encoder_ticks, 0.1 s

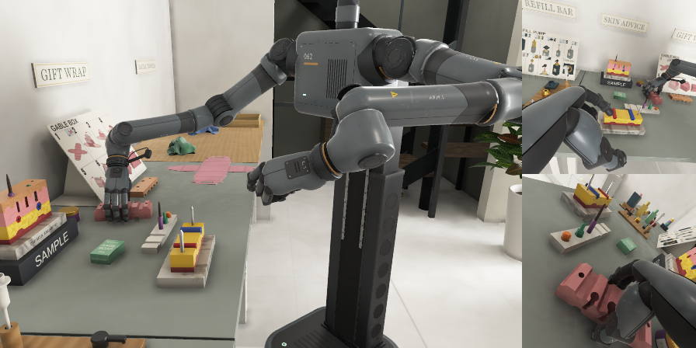R joints 35 35 -17 57 75 -70 -67, 636 -310 18, 0 1 -100, 45 89 0, 65, tips 17 6 124, 27 87 125, 6 88 125, -16 88 121. L joints 10 79 -15 110 123 -50 1, 502 242 224, -28 -66 -70, -92 38 0, 40, tips 17 -8 123, 27 -84 125, 6 -43 75, -13 -40 66. Torso joints 771. Base. Camera 924 773 471, -57 -77 -30, -80 59 1
2442,2443,1852,2695,2902,1255,1286,65,17,6,124,27,87,125,6,88,125,-16,88,121,2157,2943,1876,3304,3445,1483,2065,40,17,-8,123,27,-84,125,6,-43,75,-13,-40,66,771,0,0,2048

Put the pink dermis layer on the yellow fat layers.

2442,2444,1852,2695,2902,1255,1287,57,17,10,124,27,83,125,6,83,125,-16,83,121,2157,2943,1876,3304,3445,1483,2065,40,16,-7,124,27,-84,125,6,-43,75,-13,-40,66,771,0,0,2048
